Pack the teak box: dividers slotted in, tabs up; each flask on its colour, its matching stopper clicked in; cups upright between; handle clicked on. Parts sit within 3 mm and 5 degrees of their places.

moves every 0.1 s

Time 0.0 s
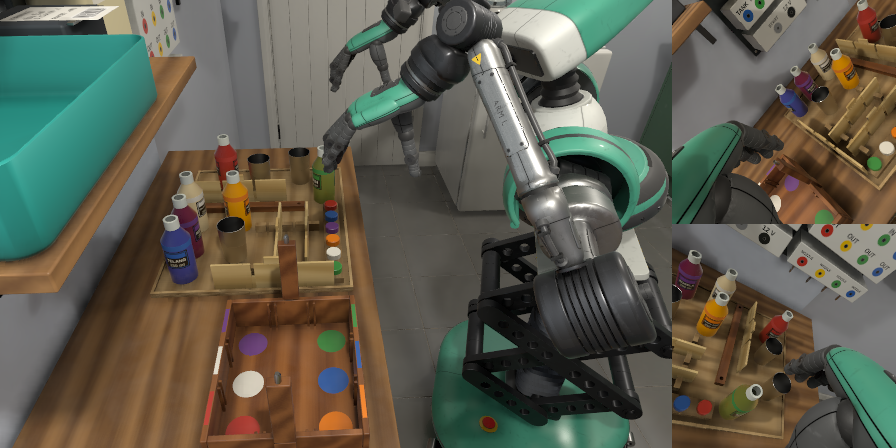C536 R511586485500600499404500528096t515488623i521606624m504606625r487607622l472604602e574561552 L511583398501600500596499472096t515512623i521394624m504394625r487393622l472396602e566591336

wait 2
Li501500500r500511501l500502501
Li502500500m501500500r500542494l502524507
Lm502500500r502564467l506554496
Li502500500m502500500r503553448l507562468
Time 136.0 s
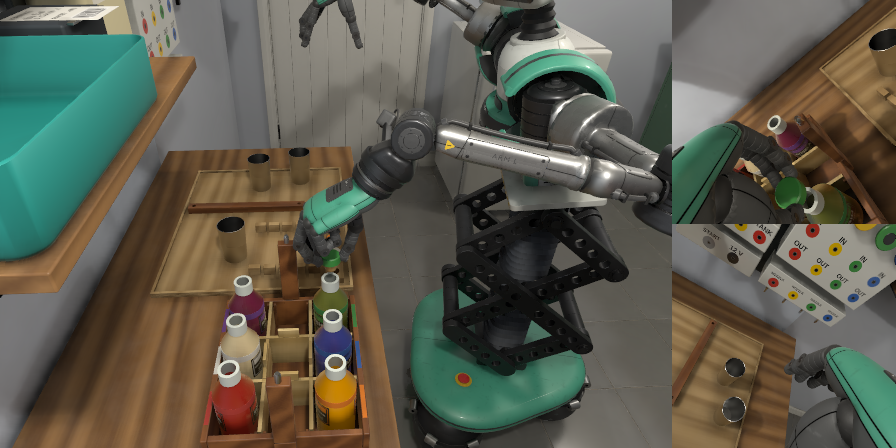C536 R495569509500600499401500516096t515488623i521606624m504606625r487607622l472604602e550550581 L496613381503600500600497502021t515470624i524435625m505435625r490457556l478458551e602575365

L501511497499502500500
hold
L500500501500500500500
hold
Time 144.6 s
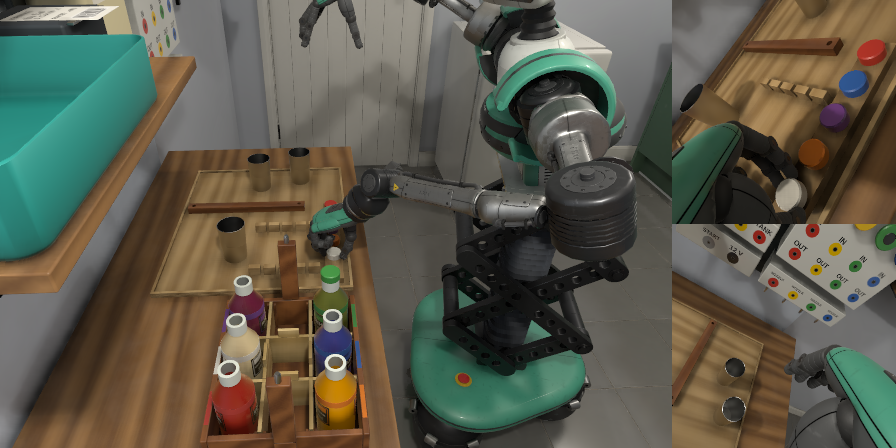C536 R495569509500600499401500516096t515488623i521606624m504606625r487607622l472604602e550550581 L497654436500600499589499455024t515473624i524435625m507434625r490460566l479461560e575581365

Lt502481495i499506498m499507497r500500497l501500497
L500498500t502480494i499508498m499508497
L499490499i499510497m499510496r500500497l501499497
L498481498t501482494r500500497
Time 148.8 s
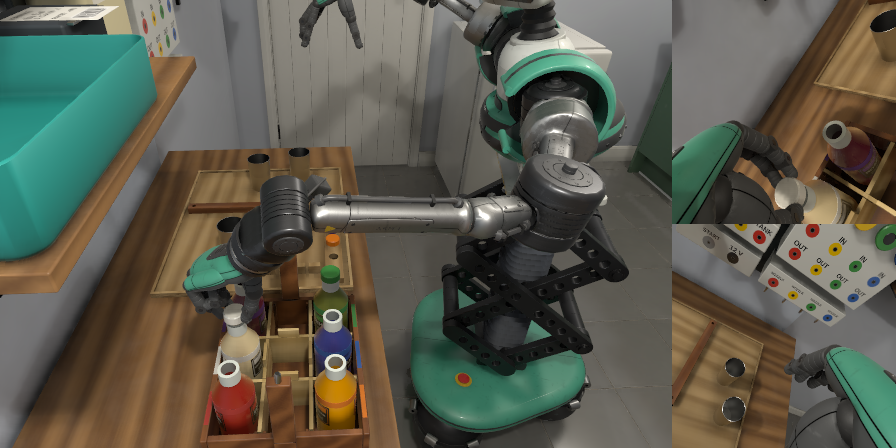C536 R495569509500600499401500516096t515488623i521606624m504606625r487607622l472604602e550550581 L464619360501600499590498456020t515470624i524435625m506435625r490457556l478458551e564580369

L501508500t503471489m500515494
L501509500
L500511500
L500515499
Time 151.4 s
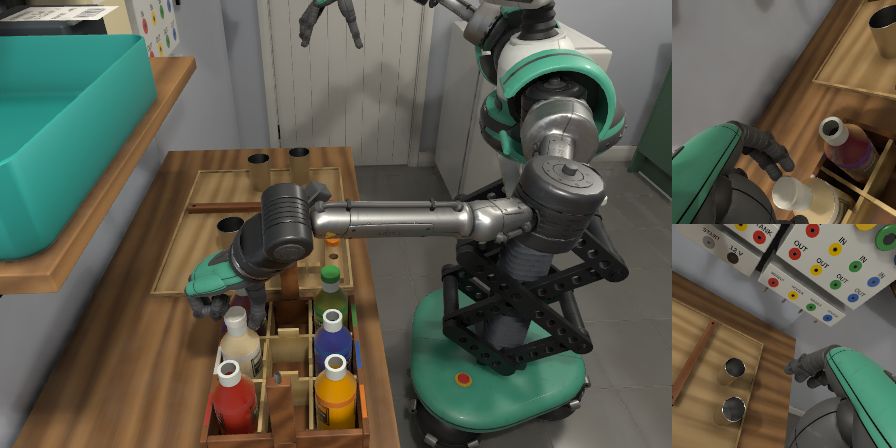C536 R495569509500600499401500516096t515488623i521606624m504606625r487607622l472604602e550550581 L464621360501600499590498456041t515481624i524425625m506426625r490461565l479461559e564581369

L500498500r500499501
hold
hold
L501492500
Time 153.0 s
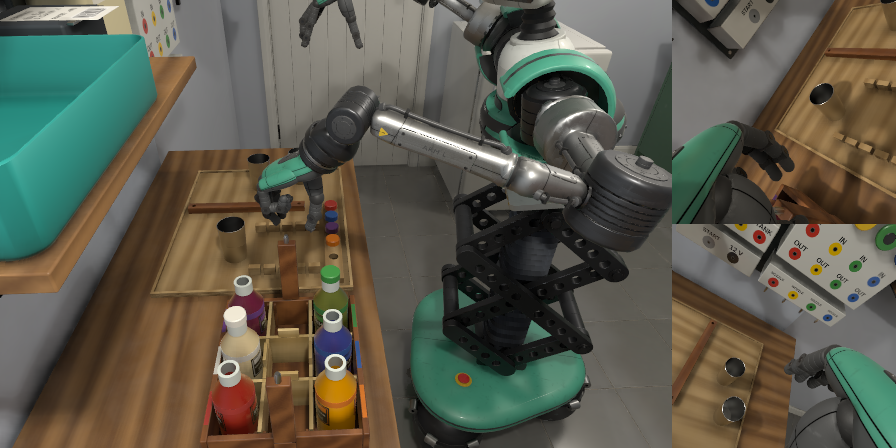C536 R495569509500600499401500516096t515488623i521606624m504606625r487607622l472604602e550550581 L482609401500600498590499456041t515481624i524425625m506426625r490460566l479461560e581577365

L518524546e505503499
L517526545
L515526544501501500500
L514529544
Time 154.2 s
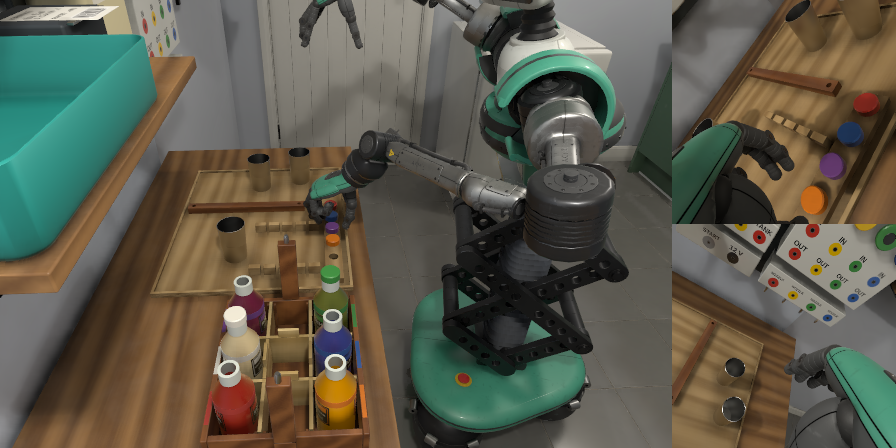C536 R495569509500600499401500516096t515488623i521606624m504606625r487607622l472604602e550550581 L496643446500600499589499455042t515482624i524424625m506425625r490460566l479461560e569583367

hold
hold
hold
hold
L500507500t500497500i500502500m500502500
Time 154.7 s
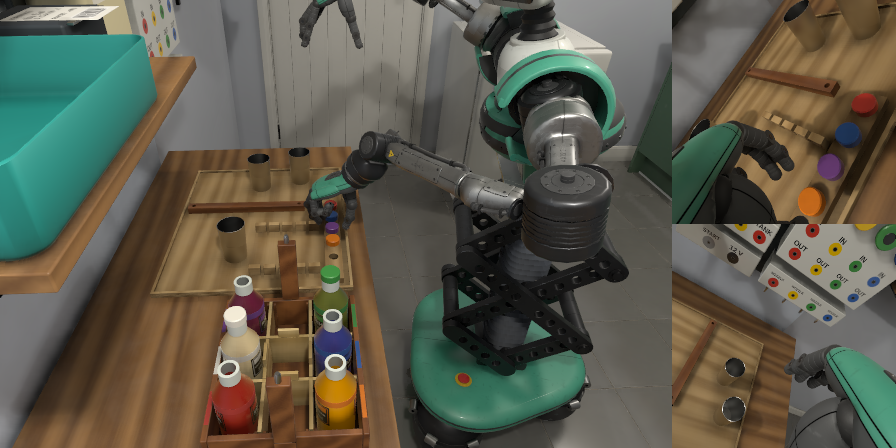C536 R495569509500600499401500516096t515488623i521606624m504606625r487607622l472604602e550550581 L496643447500600499589499455042t515482624i524424625m506425625r490460566l479461560e568583367

L500515499499500499500i500501500m500501500
L500520499t501491499i499504500m500504499r500500499l500500498
L500521500t500497500i500503500m500504500r499500500l501500500
L500518500t500497500i500504500
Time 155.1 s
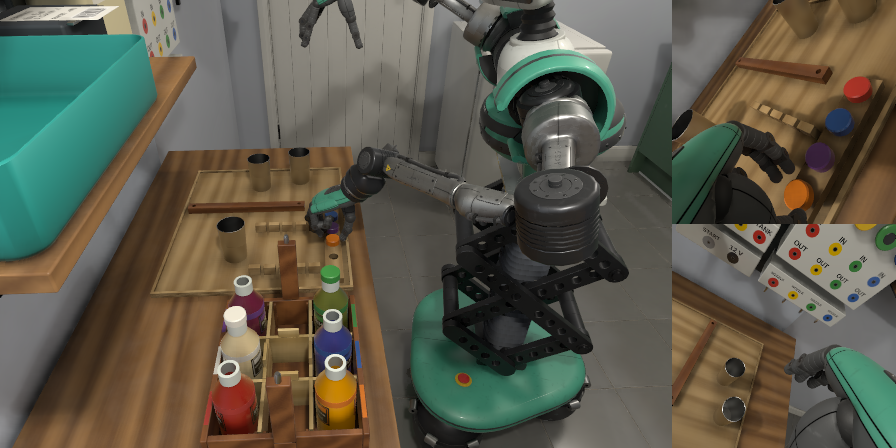C536 R495569509500600499401500516096t515488623i521606624m504606625r487607622l472604602e550550581 L496652447501600499589498455032t516476624i524428625m506429625r490460565l479461559e566585368

L500512500t499498501i500504501m500503501r500500501l500500501
L500506500i500504500m500504500
Lt500497500i500504500m500504500
Lt500495500i500506500m500505500
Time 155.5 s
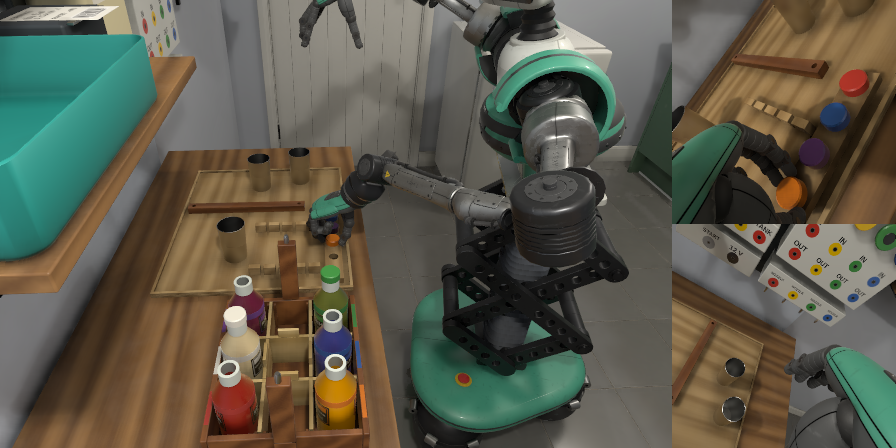C536 R495569509500600499401500516096t515488623i521606624m504606625r487607622l472604602e550550581 L496654447501600499589498455026t515474624i524433625m506433625r490460566l478461560e566586368

Lt500495500m500504500
Lt500501500i500502500m500504500
Lt501494498i499503499m500502499r500500499
Lt501486496i499506498m500505498r500500497l501500497
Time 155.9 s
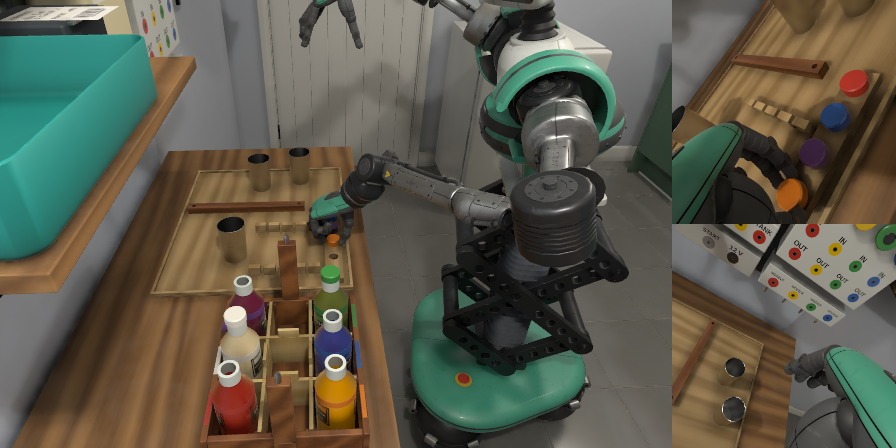C536 R495569509500600499401500516096t515488623i521606624m504606625r487607622l472604602e550550581 L496654447501600499589498455024t515474625i524435626m506435625r490460566l478461560e566586368

Lt502478493i499509497m500508496
L500498500t502480494r500500497
L500490499t502480494i499510497m500509497r500500497l501500497
L500480496t502481494r500500497
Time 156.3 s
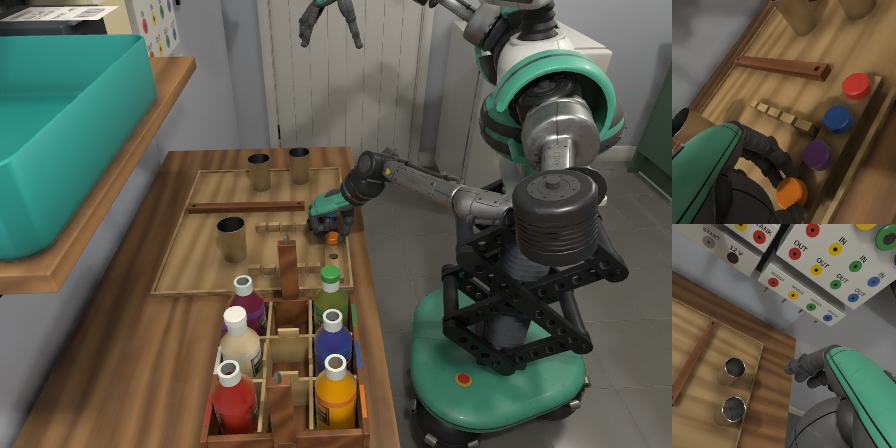C536 R495569509500600499401500516096t515488623i521606624m504606625r487607622l472604602e550550581 L496652446501600499589498455021t515471624i524435625m506435625r490460562l479461557e566585368

L500474489r500500497
L500471480i498510497m499509496r500500497l500500498
L500469470
L500468462r500499497l500500498
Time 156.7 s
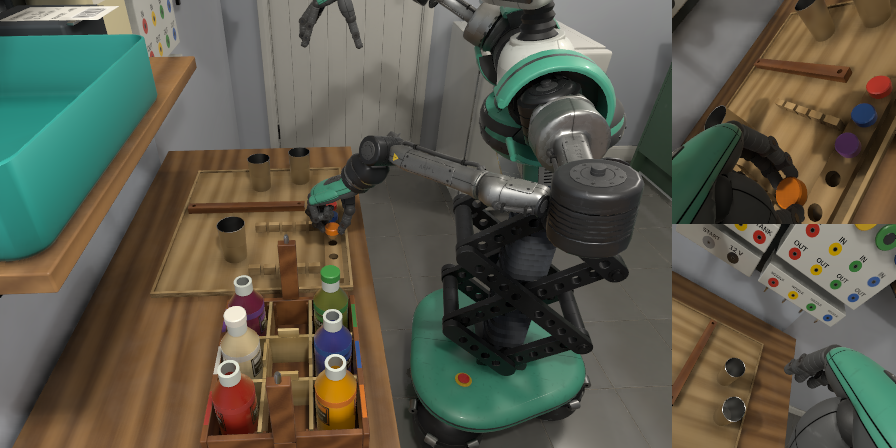C536 R495569509500600499401500516096t515488623i521606624m504606625r487607622l472604602e550550581 L496639436501600499589498455020t515471624i524435625m506436625r491460559l479461553e575580365

L499469457e535490494
L499470456
L499471455r499499499l500499499
L500473453
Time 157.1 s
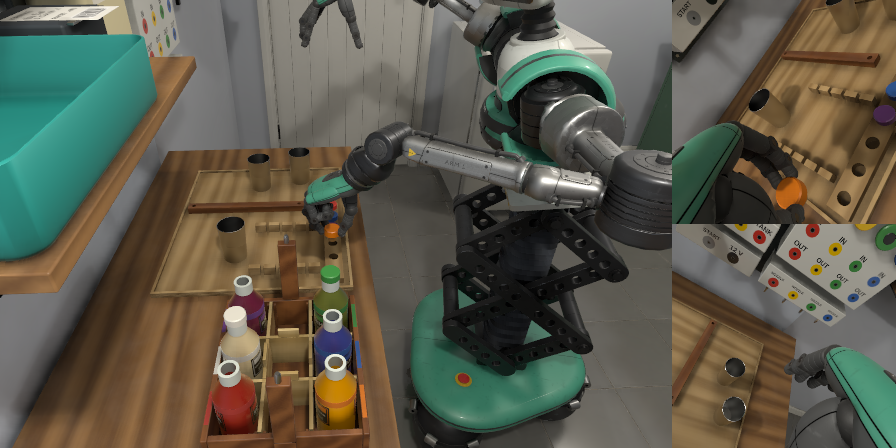C536 R495569509500600499401500516096t515488623i521606624m504606625r487607622l472604602e550550581 L496627419501600499589499455020t515471624i524435625m506436625r490459557l479460552e589576364

L501472453
L501471454r500499499l500499499
L502470456e514503500
L503470456500499499500
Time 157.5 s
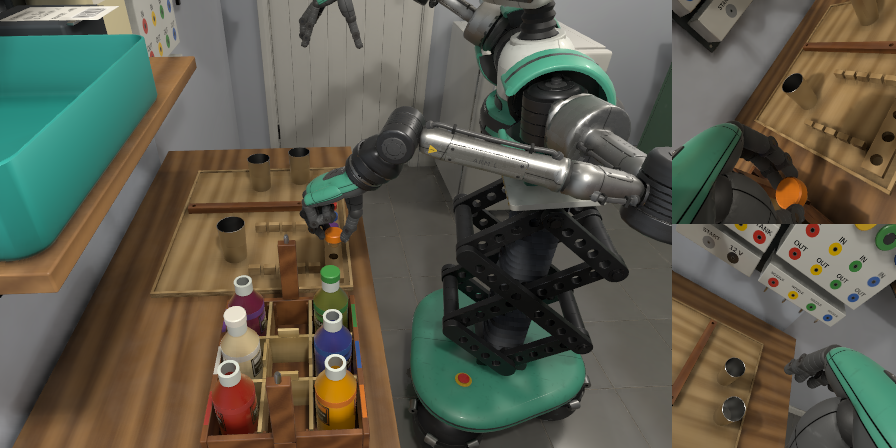C536 R495569509500600499401500516096t515488623i521606624m504606625r487607622l472604602e550550581 L497613397501600499589499455020t515471624i524435625m506436625r490458556l478459551e598575365

L502474453
L501482450
L500491448
L499498447
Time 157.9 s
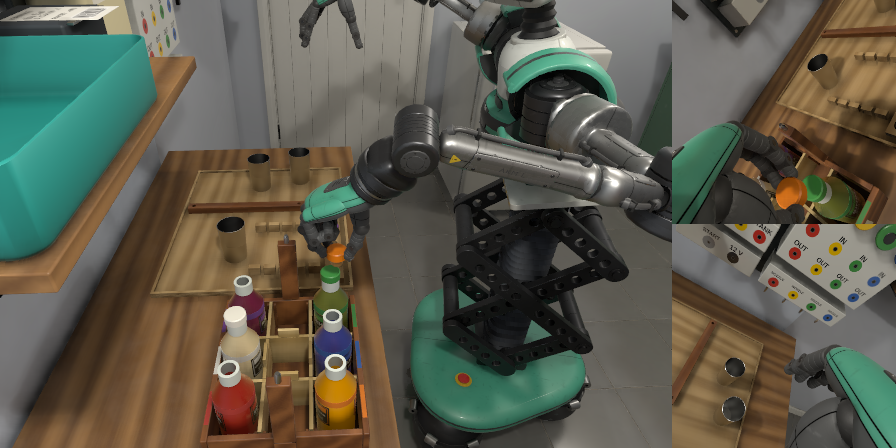C536 R495569509500600499401500516096t515488623i521606624m504606625r487607622l472604602e550550581 L498607375502600500590498456020t515471624i524435625m506436625r490458556l478459551e600576365

L498504447
L498507448
L498508450
L498509455e486505499
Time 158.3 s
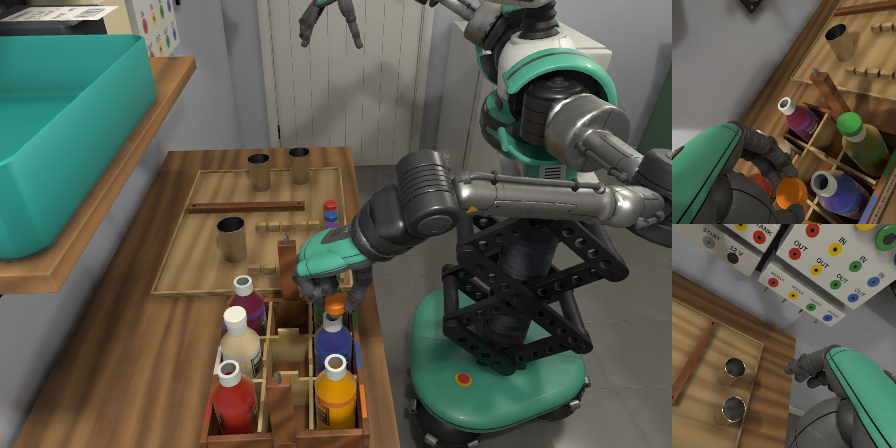C536 R495569509500600499401500516096t515488623i521606624m504606625r487607622l472604602e550550581 L498610353502600500590498456020t515471624i524435625m506436625r490458556l478459551e596576364

L498509463499499500500
L498508472
L499508482
L500508490
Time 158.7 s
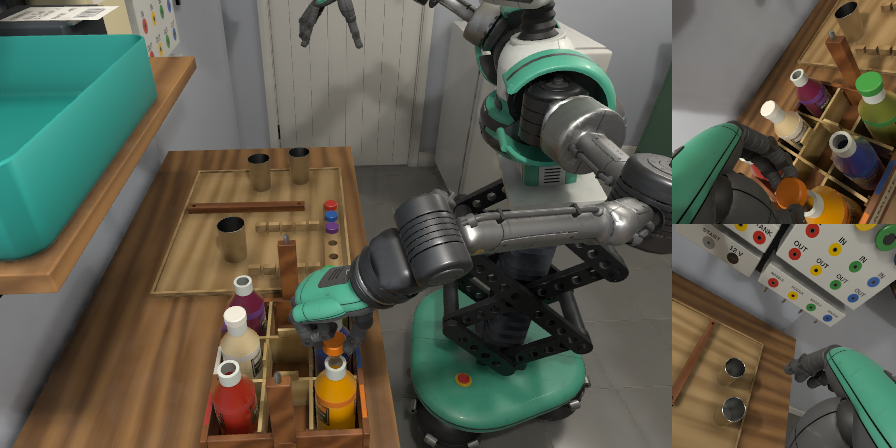C536 R495569509500600499401500516096t515488623i521606624m504606625r487607622l472604602e550550581 L498614342502600499590498456020t515471624i524435625m506436625r490458556l478459551e592577364

hold
hold
L500500500
hold
hold
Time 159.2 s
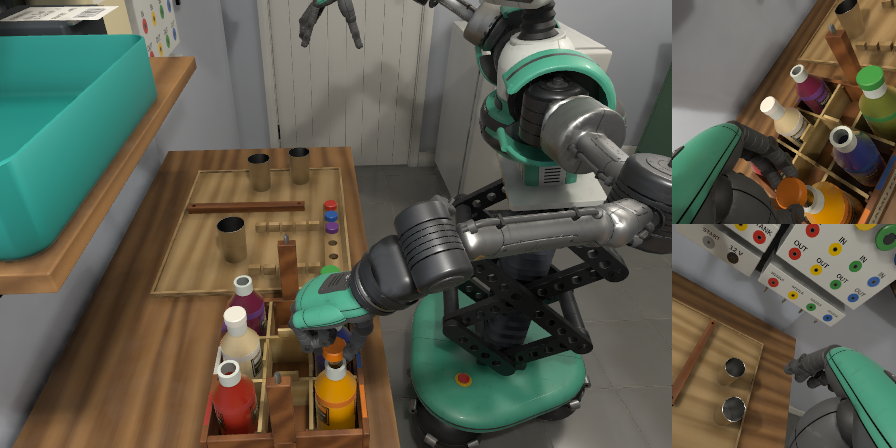C536 R495569509500600499401500516096t515488623i521606624m504606625r487607622l472604602e550550581 L498615342502600499590498456020t515471624i524435625m506436625r490458556l478459551e591577364

L501501501
L502502501
L502503501
L501503500
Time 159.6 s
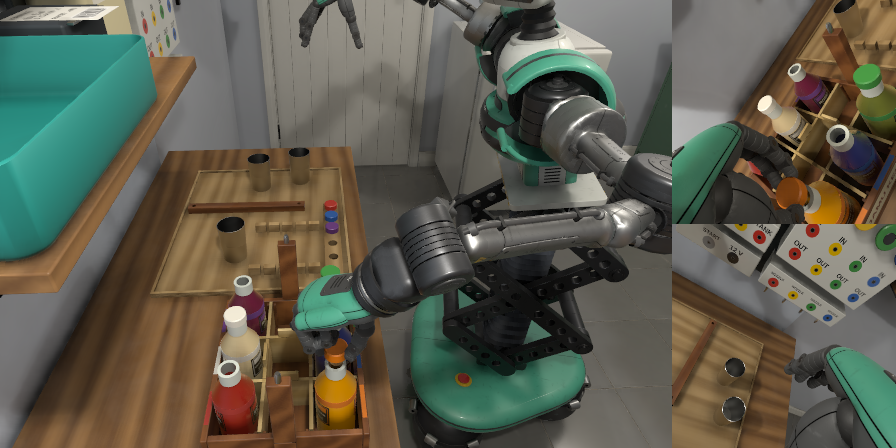C536 R495569509500600499401500516096t515488623i521606624m504606625r487607622l472604602e550550581 L498616342502600499590498456020t515471624i524435625m506436625r490458556l478459551e592577364

L501505500
L500505500
L500503500
hold
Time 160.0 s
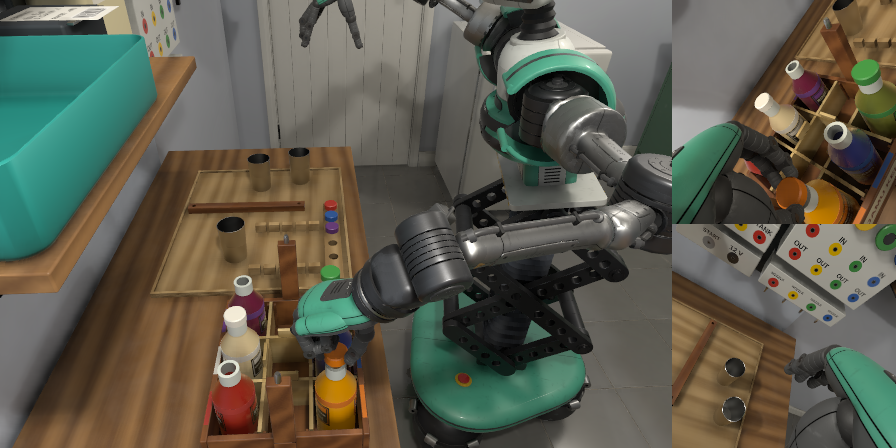C536 R495569509500600499401500516096t515488623i521606624m504606625r487607622l472604602e550550581 L498617342502600499590498456020t515471624i524435625m506436625r490458556l478459551e593577364

hold
hold
L500503500t503473490i497515495m500513495r500499500l500499500
L500506500t503471489i497516494m500514494
L500508500i497517494
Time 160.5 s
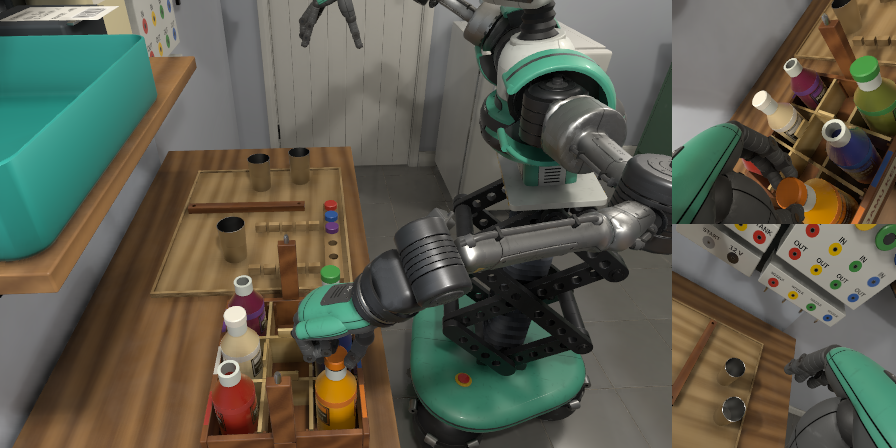C536 R495569509500600499401500516096t515488623i521606624m504606625r487607622l472604602e550550581 L498619342502600499590498456020t515471624i524435625m506436625r490457556l478458551e593578364

L500508500
L500510500500500499500
L500513499
L500515499
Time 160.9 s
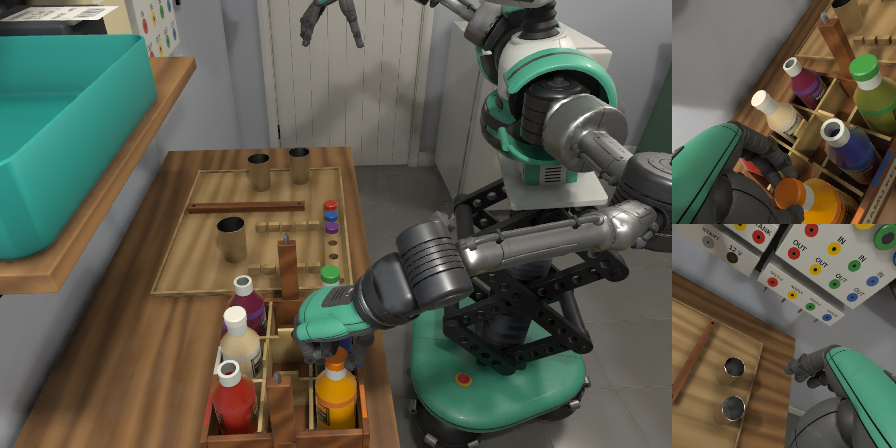C536 R496569510499600499401500516096t515488623i521606624m504606625r487607622l472604602e550550581 L498620342501600499590498456020t515471624i523436625m506436624r490457556l478458551e593578364

L500516499t504470488i498515495
L500516499
L500514498
L500509498
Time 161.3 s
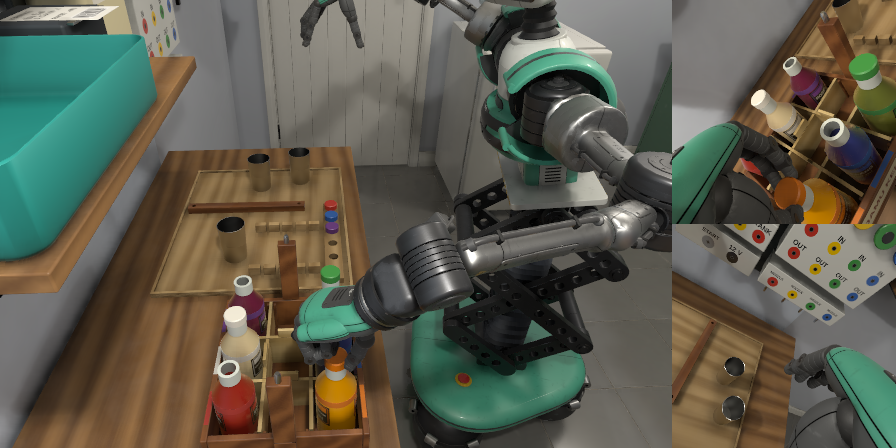C536 R496569510500600499401500516096t515488623i521606624m504606625r487607622l472604602e550550581 L498620342501600499590499457020t514471624i524436625m506436624r490457556l478458551e593578364

L500504499
L500503499
L500502499t503477492i498511497m500510496
L500501499t501492498i499504499m500504499
Lt500501500i500499500m500499500
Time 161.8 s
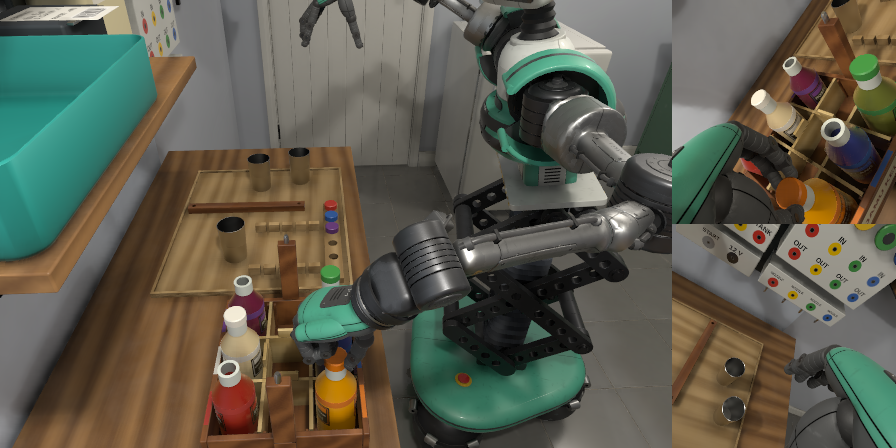C536 R495569509500600499401500516096t515488623i521606624m504606625r487607622l472604602e550550581 L498620342502600499590498456022t515472624i524435625m506436625r490457556l478458551e592578364

Lt500501500
Lt500501500i500498500m500498500
L501501500t500502500i500498500m500498500
Lt500506500i500494500m500494500r500501501l500501501
Lt500509500i500491500m500490500r500503503l500500503
L500500500t500506500i500493500m500492500r500502506l500501504
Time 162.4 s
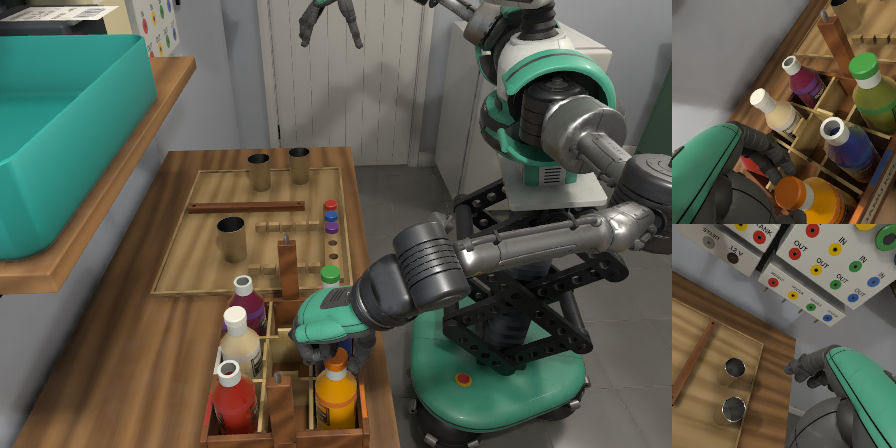C536 R495569509500600499401500516096t515488623i521606624m504606625r487607622l472604602e550550581 L498620342503600499590497456034t515478624i524429625m506429625r490458557l478459552e593577364

Li500497500m500496500r500502506l501502506
Lr500500503
Lr500500502l500501502
Lr500500502l500500502
L500499500
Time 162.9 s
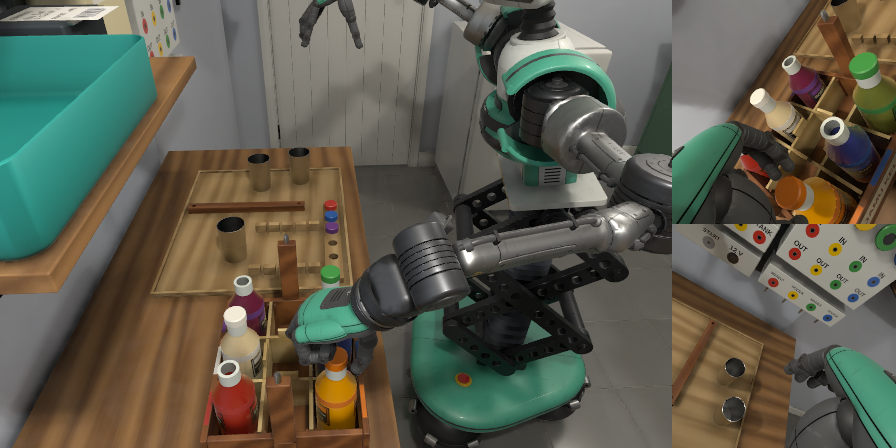C536 R495569509500600499401500516096t515488623i521606624m504606625r487607622l472604602e550550581 L498620342503600499590497456041t515481624i524425625m506425625r490460563l478460558e592577364

L500497500r500500502
Lr500500502
Ll501501501
hold
hold
